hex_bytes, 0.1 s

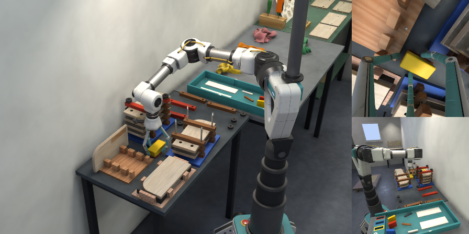R -107 1409 1746, 0 100 0, 55 0 84, 68, tips 0 -39 199, 35 21 199, -35 21 199. Base. Camera 1437, 0 57 82, 100 0 0

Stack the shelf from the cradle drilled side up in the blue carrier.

8008007F38008008009CF800800800800800800800800800800800800
